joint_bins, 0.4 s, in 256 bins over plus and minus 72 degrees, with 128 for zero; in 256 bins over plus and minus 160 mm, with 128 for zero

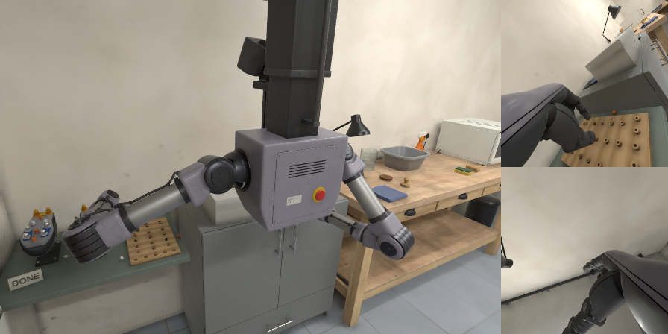R joints -46 18 140 42 64 -153, 237 -423 385, 2 -73 68, 82 40 41, 96, tips 15 -12 123, 26 105 124, 5 106 125, -16 106 122, -40 102 103. L joints -13 70 105 120 -39 -67, 456 394 165, 30 -30 -91, -57 71 -42, 10, tips 15 -29 124, 22 -64 126, 5 -43 74, -11 -40 66, -27 -38 60. Torso joints 476. Base. Camera -663 490 813, 83 -45 -34, -47 -88 3

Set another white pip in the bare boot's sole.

128 128 128 128 128 128 255 128 128 128 128 128 128 128 128 128 128 128 128 128 128 128 111 127 133 152 151 60 28 128 128 128 128 128 128 128 128 128 128 128 128 128 128 128 128 128 128 128
